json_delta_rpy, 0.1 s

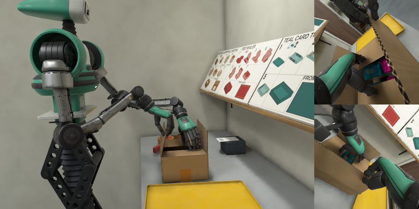R 395 -58 213, 7 -2 -100, 100 0 7, 0, tips 15 38 124, 21 50 125, 4 51 124, -12 52 122, -28 50 109. L 503 25 126, 15 0 -99, -18 98 -2, 96, tips 15 8 123, 21 -106 124, 4 -107 125, -13 -107 122, -28 -104 102. Base. Camera 342 -1196 503, 2 99 -14, 100 -3 -6

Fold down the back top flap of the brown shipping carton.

{"right": {"position": {"x": 5.6, "y": -0.4, "z": -2.3}, "rotation": {"roll": 0.0, "pitch": 2.4, "yaw": 0.0}, "grip": 0.01}}
